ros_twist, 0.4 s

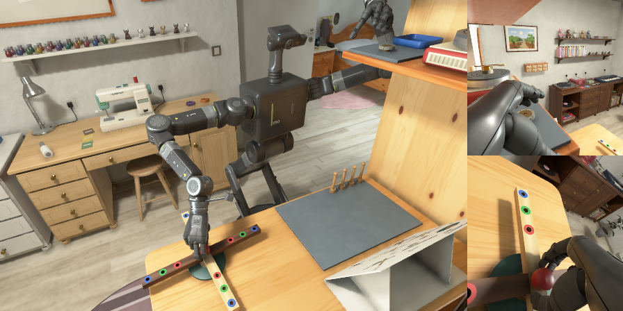R 384 -564 82, -2 0 -100, 80 -59 -1, 37, tips 15 20 124, 24 72 125, 6 73 124, -10 41 61, -22 40 55. L 331 113 680, 14 -74 -65, -88 21 -43, 96, tips 15 12 123, 21 -106 124, 4 -106 125, -13 -107 122, -28 -104 102. Base. Camera 968 -710 848, -75 37 -55, 48 88 -7

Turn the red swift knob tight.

right_twist: {linear: {x: 0.002, y: 0.000, z: -0.001}, angular: {x: 0.00, y: -0.01, z: 1.18}}
right_gripper: {position: 0.037}
right_thumb: {thumb_x: 0.000, thumb_y: 0.000, thumb_z: 0.000}
right_index: {index_x: 0.000, index_y: 0.000, index_z: 0.000}
right_middle: {middle_x: 0.000, middle_y: 0.000, middle_z: 0.003}
right_ring: {ring_x: 0.000, ring_y: 0.000, ring_z: 0.006}
right_little: {little_x: 0.000, little_y: -0.002, little_z: 0.003}
left_twist: {linear: {x: -0.001, y: 0.000, z: 0.000}, angular: {x: 0.00, y: 0.00, z: 0.00}}
left_gripper: {position: 0.096}
left_thumb: {thumb_x: 0.000, thumb_y: 0.000, thumb_z: 0.000}
left_index: {index_x: 0.000, index_y: 0.000, index_z: 0.000}
left_middle: {middle_x: 0.000, middle_y: 0.000, middle_z: 0.000}
left_ring: {ring_x: 0.000, ring_y: 0.000, ring_z: 0.000}
left_little: {little_x: 0.000, little_y: 0.000, little_z: 0.000}
cmd_vel: {linear: {x: 0.000, y: 0.000}, angular: {z: 0.000}}
